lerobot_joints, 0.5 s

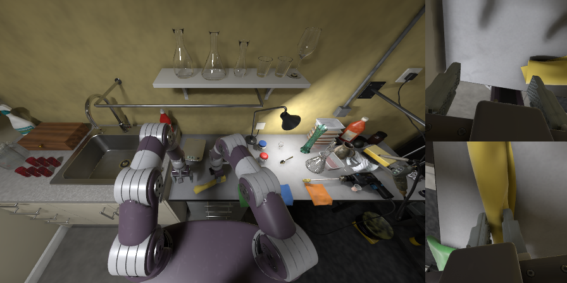R joints -22 68 11 75 0 36 -90, 453 -33 852, -17 -7 -98, 91 37 -18, 20. L joints -1 49 24 91 1 21 1, 428 179 888, -10 0 -100, 1 -100 0, 92. Torso joints 824. Base. Head 0 48. Camera 23 1 1698, 67 0 -75, 0 -100 0
{"right_j1.pos": -21.7, "right_j2.pos": 68.4, "right_j3.pos": 11.1, "right_j4.pos": 74.5, "right_j5.pos": -0.1, "right_j6.pos": 36.2, "right_j7.pos": -90.3, "right_grip.pos": 21, "left_j1.pos": -1.4, "left_j2.pos": 49.3, "left_j3.pos": 24.0, "left_j4.pos": 91.3, "left_j5.pos": 1.1, "left_j6.pos": 21.0, "left_j7.pos": 0.8, "left_grip.pos": 98, "t1.pos": 824.0, "forward.pos": 0.0, "left.pos": 0.0, "turn_left.pos": 0.0, "pan.pos": -0.1, "tilt.pos": 48.0}

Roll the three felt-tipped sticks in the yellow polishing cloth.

{"right_j1.pos": -21.6, "right_j2.pos": 69.1, "right_j3.pos": 10.5, "right_j4.pos": 73.4, "right_j5.pos": 0.2, "right_j6.pos": 37.7, "right_j7.pos": -90.6, "right_grip.pos": 19, "left_j1.pos": -1.4, "left_j2.pos": 49.3, "left_j3.pos": 24.0, "left_j4.pos": 91.3, "left_j5.pos": 1.1, "left_j6.pos": 21.0, "left_j7.pos": 0.8, "left_grip.pos": 98, "t1.pos": 824.0, "forward.pos": 0.2, "left.pos": -0.1, "turn_left.pos": 0.0, "pan.pos": -0.2, "tilt.pos": 48.0}
